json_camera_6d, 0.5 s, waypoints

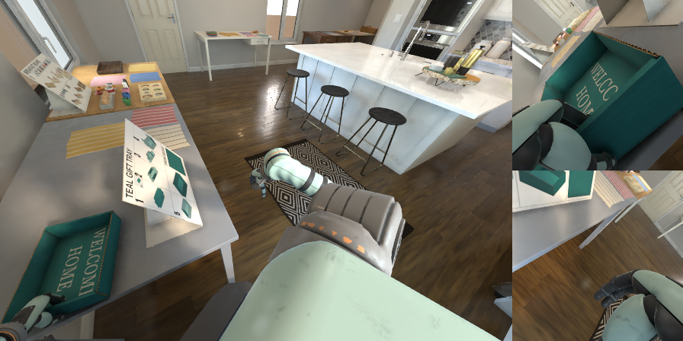R 8 70 655, 1 78 63, -49 -55 68, 66, tips 13 0 104, 18 78 105, 4 79 105. L -510 367 446, -8 66 75, 47 69 -56, 4, tips 13 -30 104, 21 -45 105, 3 -48 104. Base. Head -54 43. Camera 1427, 6 -70 -71
{"right": {"position": [0.008, 0.070, 0.655], "rotation": [-0.870, 0.318, -0.377, -0.493, -0.546, 0.677], "gripper": 0.066, "thumb": [0.013, 0.000, 0.104], "index": [0.018, 0.078, 0.105], "middle": [0.004, 0.079, 0.105]}, "left": {"position": [-0.510, 0.367, 0.446], "rotation": [0.879, -0.304, 0.368, 0.470, 0.686, -0.555], "gripper": 0.004, "thumb": [0.013, -0.030, 0.104], "index": [0.021, -0.045, 0.105], "middle": [0.003, -0.048, 0.104]}, "base": [0.000, 0.000, 0.000], "head": [-0.950, 0.752]}

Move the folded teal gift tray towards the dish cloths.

{"right": {"position": [0.006, 0.069, 0.654], "rotation": [-0.870, 0.318, -0.377, -0.494, -0.546, 0.677], "gripper": 0.066, "thumb": [0.013, 0.000, 0.104], "index": [0.018, 0.079, 0.105], "middle": [0.004, 0.079, 0.105]}, "left": {"position": [-0.509, 0.366, 0.445], "rotation": [0.879, -0.305, 0.368, 0.470, 0.687, -0.555], "gripper": 0.000, "thumb": [0.017, -0.051, 0.095], "index": [0.017, -0.034, 0.100], "middle": [0.004, -0.042, 0.101]}, "base": [0.000, 0.000, 0.000], "head": [-0.949, 0.752]}
